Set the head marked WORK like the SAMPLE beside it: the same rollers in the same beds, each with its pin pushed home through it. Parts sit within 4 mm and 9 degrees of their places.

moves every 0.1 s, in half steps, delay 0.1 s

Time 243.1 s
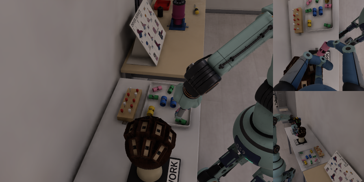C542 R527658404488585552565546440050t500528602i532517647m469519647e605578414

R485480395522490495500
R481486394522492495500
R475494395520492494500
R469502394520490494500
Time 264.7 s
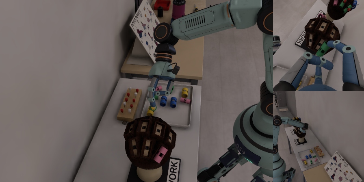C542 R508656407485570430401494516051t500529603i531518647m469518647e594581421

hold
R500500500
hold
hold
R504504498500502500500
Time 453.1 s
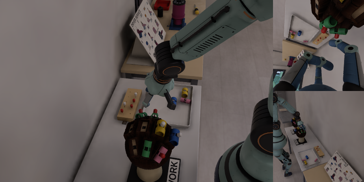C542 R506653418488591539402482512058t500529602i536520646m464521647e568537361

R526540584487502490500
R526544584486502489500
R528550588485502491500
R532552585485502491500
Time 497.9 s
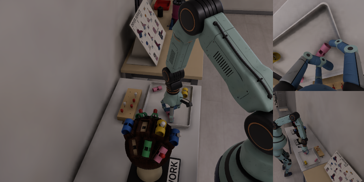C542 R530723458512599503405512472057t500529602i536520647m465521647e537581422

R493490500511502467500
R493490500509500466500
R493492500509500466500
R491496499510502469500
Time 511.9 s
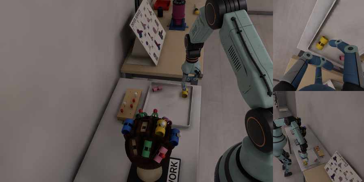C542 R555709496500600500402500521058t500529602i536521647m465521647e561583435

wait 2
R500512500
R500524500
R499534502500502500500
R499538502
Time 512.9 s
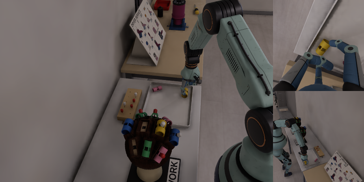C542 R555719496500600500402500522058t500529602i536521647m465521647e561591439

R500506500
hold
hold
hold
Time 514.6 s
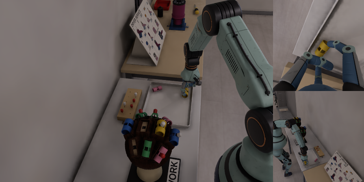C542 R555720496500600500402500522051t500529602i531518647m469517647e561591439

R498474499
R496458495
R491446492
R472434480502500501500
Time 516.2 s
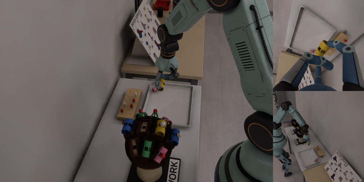C542 R514670454495600507403493522051t500529602i531518647m469517647e551550395

R451452420
R454452418501500503500
R455454416501500506500
R459454414
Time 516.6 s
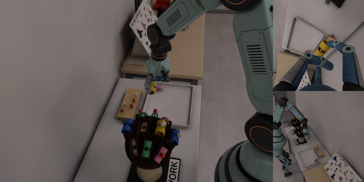C542 R505661438492599510403490522051t500529602i531518647m469517647e554543379

R462454413501498503500
R464456410501498503500
R467460409501500503500
R471460407501500503500
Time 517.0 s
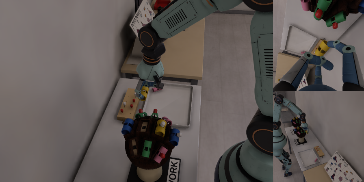C542 R496650415490599512403488521051t500529602i531518647m469517647e560539367

R473462406501500503500
R477466408501500503500
R482472411501500503500
R488480420
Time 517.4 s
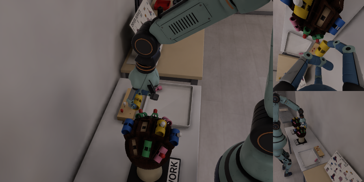C542 R492643395488598514403486521051t500529602i531518647m469517647e569537360

R493490432499500502500
R498502447
R500512462
R500516481500500500500
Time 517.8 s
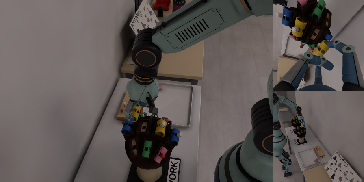C542 R491644385488598514403485521051t500529602i531518647m469517647e572536358

R501516494
R501510498
hold
hold
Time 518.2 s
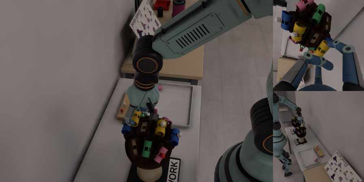C542 R491645384488598514403485521051t500529602i531518647m469517647e571536358

hold
hold
R510504499
R521508496500498500500
R526510495498498499500
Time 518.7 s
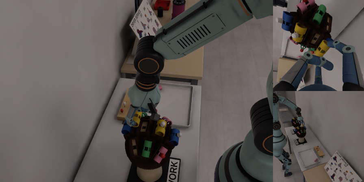C542 R494646384488598514403485520051t500529602i531518647m469517647e572536358

R525508494498498499500
R517510496
R508512498
R503512499
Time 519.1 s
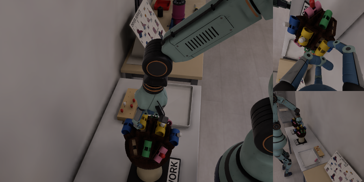C542 R497648383488598513403486519051t500529602i531518647m469517647e574536357

R500510500
R499508497
R499504494
hold
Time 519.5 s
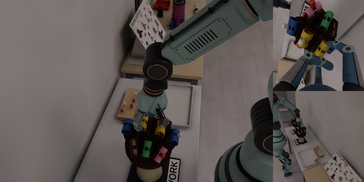C542 R497650382488598513403486519051t500529602i531518647m468517647e573536358

hold
R501500498
hold
hold
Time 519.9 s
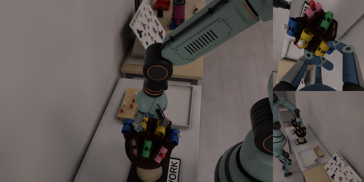C542 R497650382488598513403486519051t500529602i531518647m468518647e573536358

hold
R502502504490502501500
R502506508482502503500
R502510508483502504500
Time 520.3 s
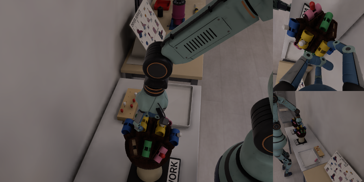C542 R498651383487599506403486521051t500529602i531519647m468518647e573536358

R501510503
R502508501496500502500
hold
R502502501
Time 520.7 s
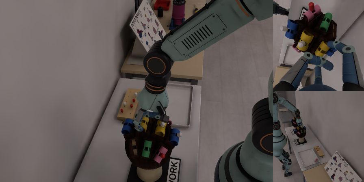C542 R498652383486599502404486522051t500529602i531519647m468518647e572536358

hold
hold
Ri504502500m496502500
hold
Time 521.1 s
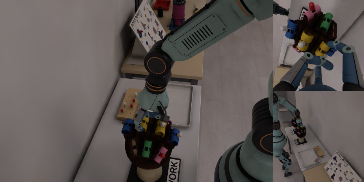C542 R498652383486599502404486522054t500529602i533520647m467519647e572536358

Ri504502500m496502500
Rm497502500
Rm499501500
hold
hold
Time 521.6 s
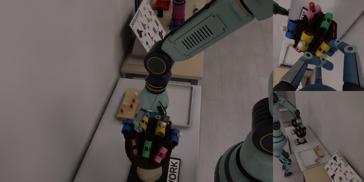C542 R498653383486599502404486522058t500529602i535521647m464521647e572536358

hold
hold
R497490501
R496476502
R497466505498502499500
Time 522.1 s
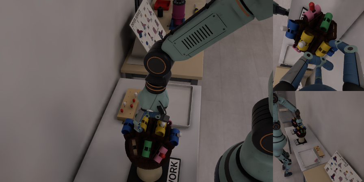C542 R498650384486599502404486522058t500529602i535521647m464521647e573536358

R497462512498504499500
R497472531498506499500
R501486552498508499500
R506504570499512497500
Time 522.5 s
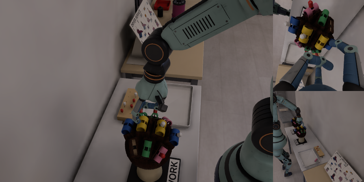C542 R497644388486599501404487526058t500529602i535521647m464521647e573536357

R510516583499514497500
R510526591499516497500
R511534596499518497500
R513538597499520497500
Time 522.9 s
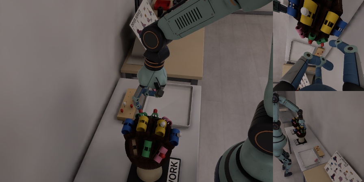C542 R500649410489599501408489539058t500529602i535521647m464521647e564538364

R514540596499520497500
R513542593499522497500
R513544593499522497500
R513546593499522497500
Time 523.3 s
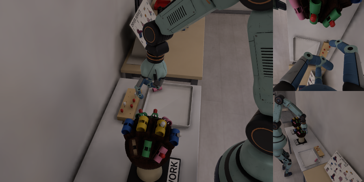C542 R503659430491600500416492553058t500529602i535521647m464521647e555543378

R513546590499522497500
R513546590499522497500
R514546591500522496500
R514548588500524496500
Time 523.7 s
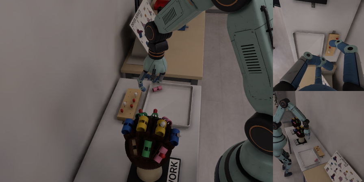C542 R506669450493600500426495567058t500529602i535521647m464521647e548551394

R513550590499524497500
R513550590501522498500
R514550588502522497500
R514552588502522497500
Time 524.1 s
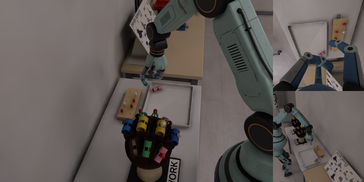C542 R509680470496600500438498579058t500529602i535521647m464521647e544563410

R512554587499520497500
R513554586499520497500
R514554584501518498500
R512556580503518499500
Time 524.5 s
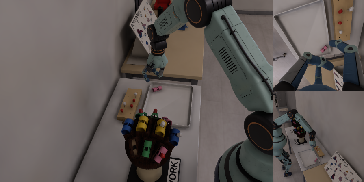C542 R512691487498600499450500586058t500529602i535521647m464521647e543579424

R510556575501516498500
R509554562501514498500
R507550549503510499500
R503544530503506499500
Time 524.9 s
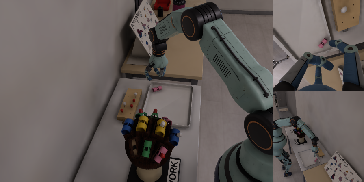C542 R515703502499600499460501592058t500529602i535521647m464521647e543595434

R501542514501504498500
R500530504
R500520500
R498506499502500501500
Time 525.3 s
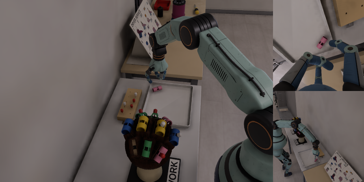C542 R515711505500600499462501593058t500529602i535521647m464521647e543602436

hold
hold
hold
hold
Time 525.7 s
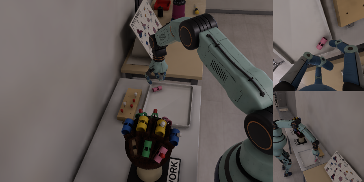C542 R515711505500600500462500593058t500529602i535521647m464521647e543601436

hold
R500512500
R501524498
R501534498
R500538500
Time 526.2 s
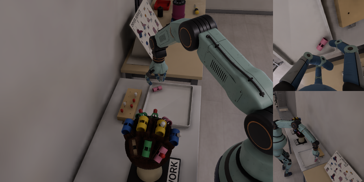C542 R515715505500600500462500593058t500529602i535521647m464521647e542604437

R500532500
R500526500
R500516500
R500512500
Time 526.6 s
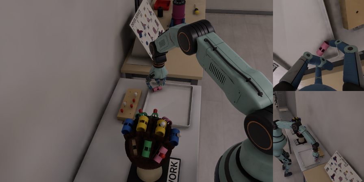C542 R515721504500600500462500593058t500529602i535521647m464521647e542608438

hold
hold
hold
Ri496497500m504498500
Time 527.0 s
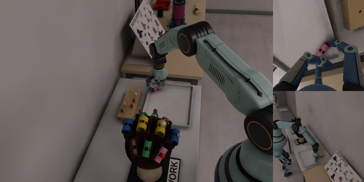C542 R515722504500600500462500593058t500529602i535521647m464520647e542609438

hold
Rm504498500
hold
Rm502499500
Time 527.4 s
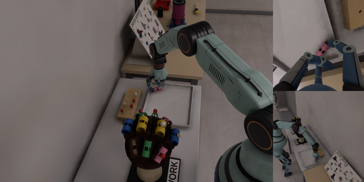C542 R515722504500600500462500593052t500529602i532518647m468519647e542609438

Ri497499500m503499500
Ri496498499m504498499
Ri495498499m505498499
hold
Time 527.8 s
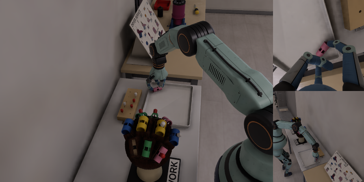C542 R515722504500600500462500593051t500529602i532517647m469517647e542609438

Ri495500499m505499499
hold
Ri494501499m505500499
hold
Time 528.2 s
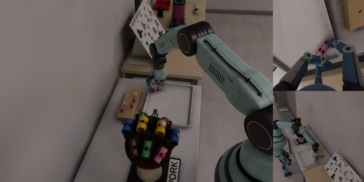C542 R515722504500600500462500593051t500529602i531518647m469517647e542609438

R500490500
R500476500
R500458500
R498442496
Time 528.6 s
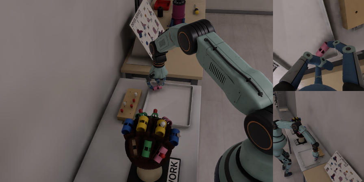C542 R515715505500600500462500593051t500529602i531519647m468518647e542605437

R491428488
R483418478
R474412465
R469416455
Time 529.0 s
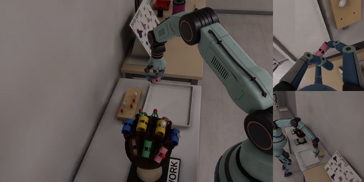C542 R512699500500600500462499593051t500529602i531519647m468518647e542591431

R464422445
R460428440
R458434434
R458438427501496498500
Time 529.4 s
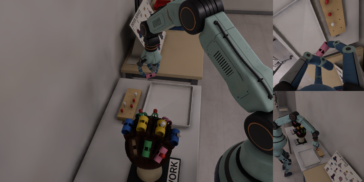C542 R502682485500600501462499592051t500529602i531519647m468518647e539576420

R458442423507488497500
R458446420510480495500
R461450419511476493500
R460452416511476493500
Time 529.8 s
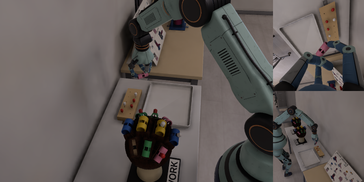C542 R494671470503600509450494586051t500529602i531519647m468518647e537563404

R461458415512474491500
R461460410515472491500
R465464408514472490500
R468468407514472490500
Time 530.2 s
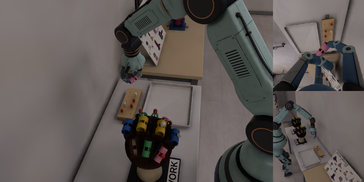C542 R486662450507598520433489573051t500529602i531519647m468518647e537554389

R471470407513472487500
R472472405514472485500
R473476406514472485500
R474478404513470482500
